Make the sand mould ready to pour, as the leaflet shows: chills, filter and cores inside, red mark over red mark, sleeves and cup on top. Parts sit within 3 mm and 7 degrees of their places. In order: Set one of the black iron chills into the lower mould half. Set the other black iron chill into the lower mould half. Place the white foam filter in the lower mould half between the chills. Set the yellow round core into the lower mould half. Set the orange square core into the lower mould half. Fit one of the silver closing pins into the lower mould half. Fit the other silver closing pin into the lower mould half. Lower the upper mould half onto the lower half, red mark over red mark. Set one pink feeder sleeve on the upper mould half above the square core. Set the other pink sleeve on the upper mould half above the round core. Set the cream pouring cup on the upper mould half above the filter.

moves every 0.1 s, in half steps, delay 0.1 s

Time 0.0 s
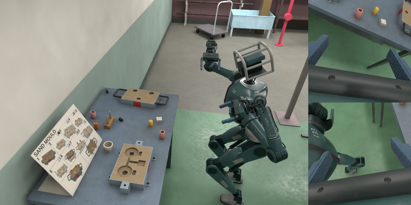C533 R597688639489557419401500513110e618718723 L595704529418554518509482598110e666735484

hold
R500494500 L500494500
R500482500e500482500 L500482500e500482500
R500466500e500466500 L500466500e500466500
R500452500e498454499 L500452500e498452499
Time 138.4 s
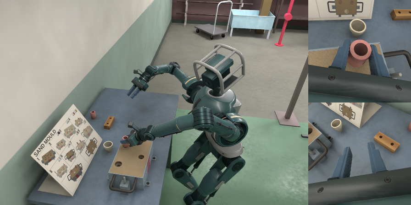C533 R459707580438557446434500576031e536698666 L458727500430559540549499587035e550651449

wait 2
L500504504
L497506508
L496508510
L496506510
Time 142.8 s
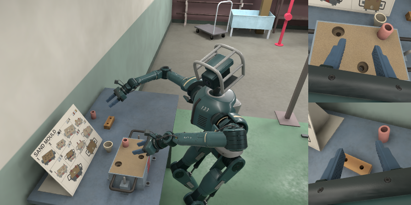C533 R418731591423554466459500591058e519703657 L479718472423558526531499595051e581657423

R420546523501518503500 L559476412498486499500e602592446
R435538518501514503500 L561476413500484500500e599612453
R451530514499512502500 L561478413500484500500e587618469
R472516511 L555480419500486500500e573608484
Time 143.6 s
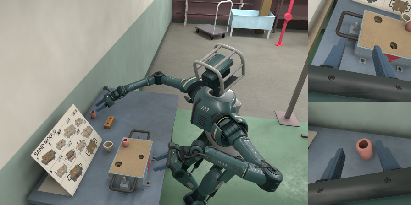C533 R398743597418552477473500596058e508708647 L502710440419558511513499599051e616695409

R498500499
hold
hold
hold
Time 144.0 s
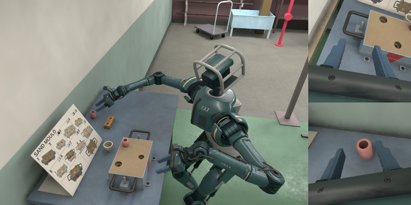C533 R398743597418552478474500596058e508708646 L504708437419558509511499599051e618698410

hold
R485516502
R467534503499500502500
R461546499
R461544495
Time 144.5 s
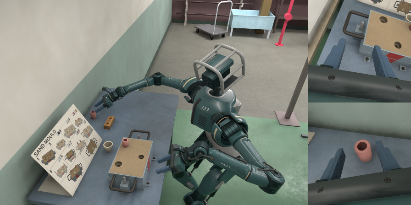C533 R395747598418552477473500596058e506710644 L504709437419558509511499599051e618698410

R469538493
R477530495
R486518496
R492508497
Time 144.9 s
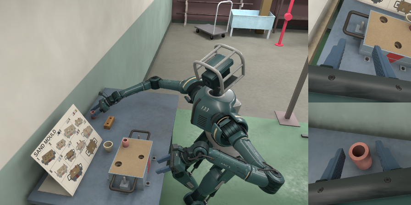C533 R388754596418552477473500596058e501713637 L504709437419558509511499599051e618698410

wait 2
R500500500
hold
R500500500500500500466
hold
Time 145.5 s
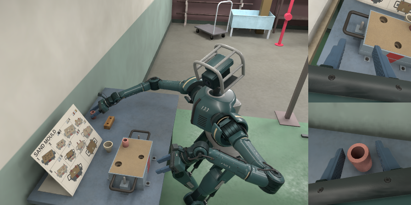C533 R387756596417552477474500596058e501714636 L504709437419558509511499599051e618698410

R497500501
hold
R500500500
hold
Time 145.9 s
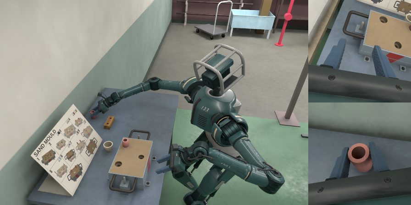C533 R387756596417552477474500596035e501714635 L504709437419558509511499599051e618698410

hold
hold
hold
R501472498
R505442491501498498500
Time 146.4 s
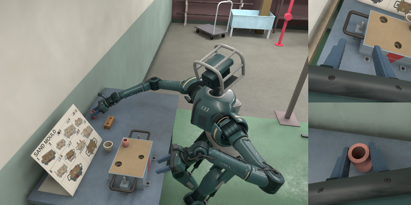C533 R387756596418552477474500596034e501714636 L504709437419558509511499599051e618698410

R515420472501494498500
R529422450500490500500e503466514
R539434430500488500500
R546450418500486500500
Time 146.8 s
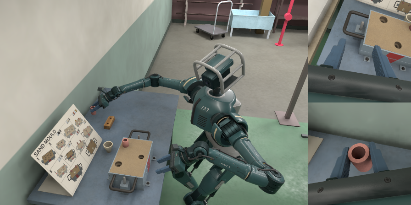C533 R391740589419552474469500595034e501708638 L504709437419558509511499599051e618698410

R552466408500484500500
R555474404500482500500
R555482404500482500500
R553486403500484500500
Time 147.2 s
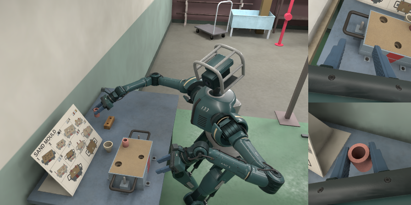C533 R401733570422552465458500591034e501706638 L504709437419558509511499599051e618698410

R553490403500484500500e487492480
R553490403500484500500
R555490404500484500500
R554492402499484497500
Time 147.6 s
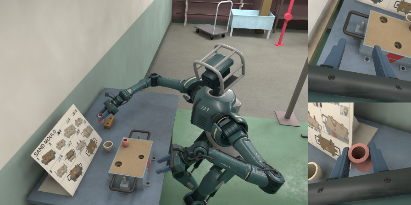C533 R413731549427552456448500585034e498705634 L504708437419558509511499599051e618698410

R551490402499484497500
R549488401500484500500
R550490400499482502500e478496451
R549490401500482500500
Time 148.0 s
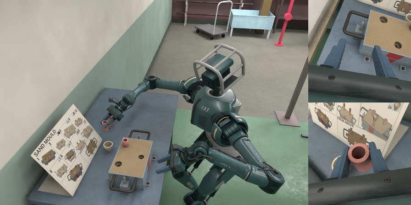C533 R423728528433552448439500579034e494706625 L504709437419558509511499599051e618698410

R549490401500482500500
R548488400500484500500
R546490399500484500500
R544490398500482500500e486492428
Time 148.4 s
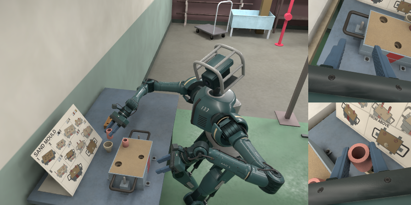C533 R434726507440552440429500571034e490705613 L504708437419558509511499599051e617698410

R542490399500482500500e489486427
R540490398500482500500
R538490397500482500500
R535488397500480500500
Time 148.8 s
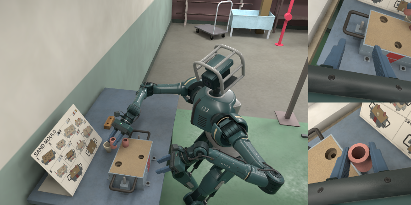C533 R442725486448553433421500561034e487703598 L504709437419558509511499599051e617698410

R532496407500482500500
R526504420499486502500
R516518444499490502500
R507528469500494500500
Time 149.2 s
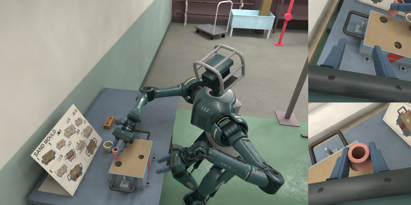C533 R448724467456552427414500551034e488703581 L504709437419558509511499599051e617698410

R502522489
R501510498
hold
hold
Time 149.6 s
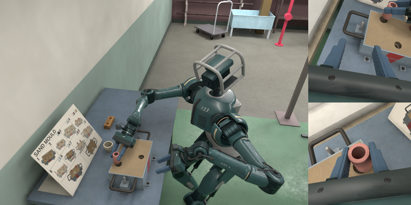C533 R449728465458553426413500550034e489705578 L504709437419558509511499599051e617698410

hold
R504500498498500499500
R506502494497500501500
R509504494
R509506494497500501500
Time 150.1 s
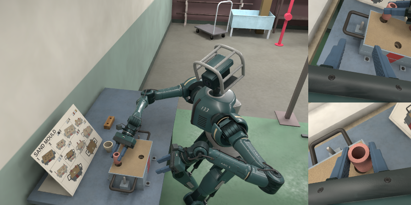C533 R450728464458552426413500550034e489705578 L504709437419558509511499599051e617698410

R505508496497500501500
R501510498e500500500
R500512500
R499512502
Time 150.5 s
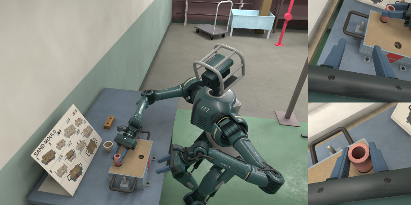C533 R451730463458551425413500550034e489706577 L504708437419558509511499599051e617698410

R500514500
R500512500
R500512500
R500512500
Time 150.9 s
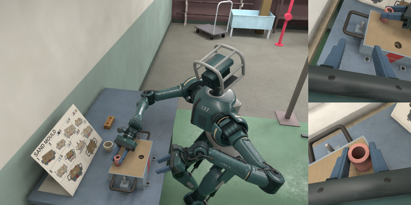C533 R451733463458551425413501549034e490707578 L504709437419558509511499599051e618698410

R500512500
R500510500
R500506500
hold
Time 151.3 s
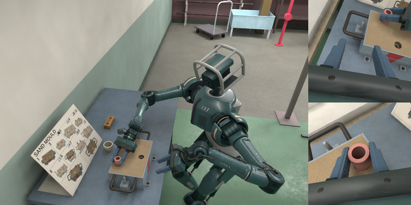C533 R451735463457550425413500549034e490709578 L504708437419558509511499599051e618698410

hold
R500504500500500500516
hold
hold
hold
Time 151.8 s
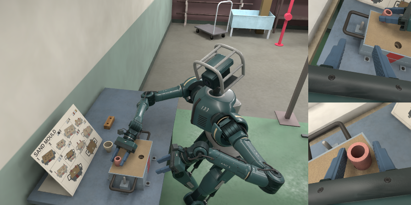C533 R451735463458551425413500549050e490709578 L504709437419558509511499599051e618698410

hold
hold
R498470503
R494442513500498500528
R485436540503494499500
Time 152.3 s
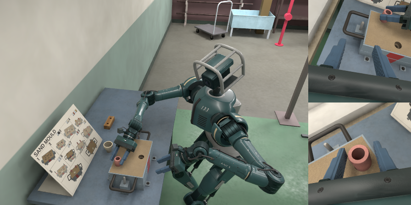C533 R450731464457550425413500549051e490708578 L504709437419558509511499599051e618698410

R473452566503490499500
R462472587503488499500
R463490594503488499500
R465502598501488498500
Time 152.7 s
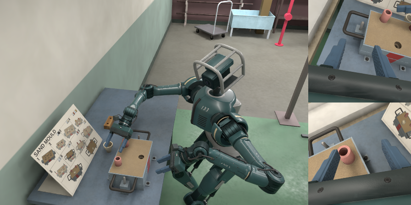C533 R444722478463552423410500543078e487703589 L504709437419558509511499599051e618698410

R465510598501486498500
R467514599503486499500
R469518599503486499500
R472526598503486499500
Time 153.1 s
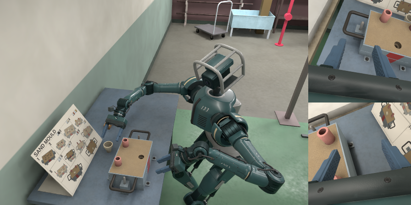C533 R437725499470553421406500535078e488706606 L504709437419558509511499599051e618698410

R474536595503488499500
R478546581503490499500
R484552560503492499500
R490554539502494501500e511520521
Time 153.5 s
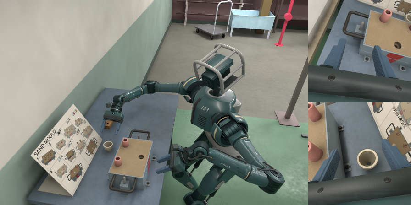C533 R433731516477555420404500528078e492711618 L504709437419558509511499599051e618698410

R495548520
R499528506
R499510502
hold
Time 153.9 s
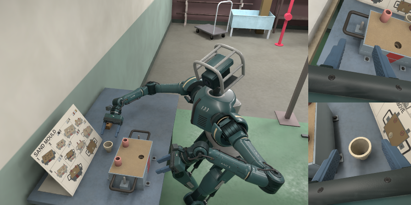C533 R431741522479555419403499525078e494715621 L504709437419558509511499599051e618698410

hold
R500518486
R498536473499500497500
R496546465
R493542465
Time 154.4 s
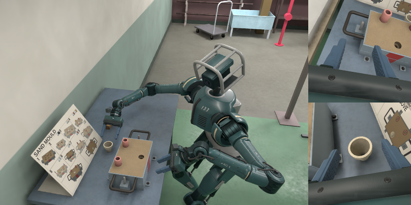C533 R431744519479556420403500525078e493717619 L504708437419558509511499599051e618698410

R495536471
R495528478
R496516488
R497508493
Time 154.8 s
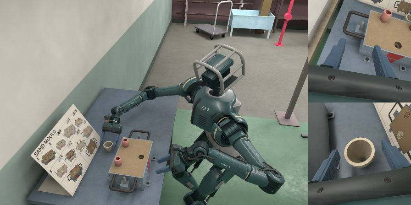C533 R430752513479555419403501525078e492720612 L504709437419558509511499599051e618698410

hold
hold
hold
R500500500499498502466
R501500498
